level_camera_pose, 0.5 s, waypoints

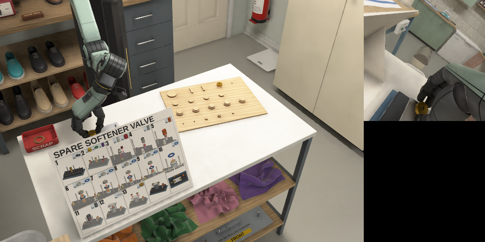R -334 887 956, 0 100 0, -89 0 -46, 23, tips 18 35 148, 31 77 150, 8 77 149, -13 50 68. Base. Camera 1042, -1 66 75, 100 1 0
R416722489500600500411500454023t500500500i500500500m500500500r500500500 B500500500

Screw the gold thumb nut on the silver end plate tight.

R416722489500600500425500434032t501497500i500505500m500505500r500499506
